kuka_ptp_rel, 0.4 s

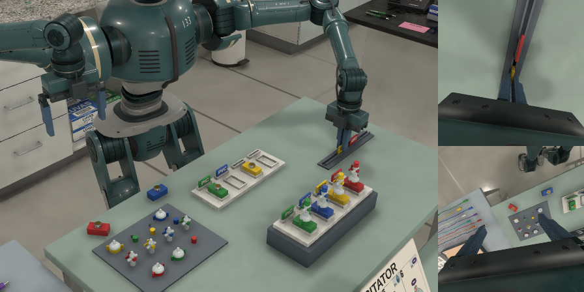R joints -5 109 31 118 -61 102 -143, 320 -358 289, 0 0 -100, 0 100 0, 110. L joints 103 63 -121 95 -85 70 -49, 461 372 33, 0 0 -100, 98 20 0, 5. Torso joints 420. Base. Camera 1382 -754 946, -67 50 -55, 59 81 1

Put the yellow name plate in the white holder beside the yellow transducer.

L: PTP_REL {A1 0.36, A2 0.11, A3 0.18, A4 0.15, A5 0.13, A6 0.50, A7 0.00}
L: GRIP(0.0)
